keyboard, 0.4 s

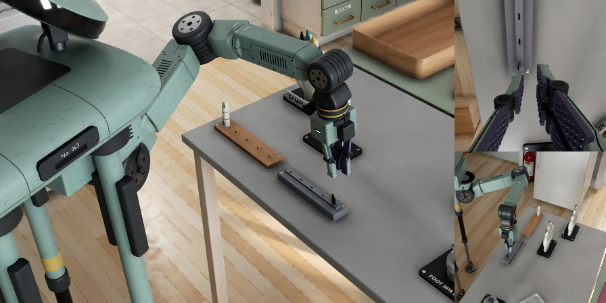R 172 912 1174, 8 100 3, 81 -8 58, 15. Base. Camera 1034, -4 59 81, 100 7 0

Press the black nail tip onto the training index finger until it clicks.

> a1 f33 s13 k1 j3
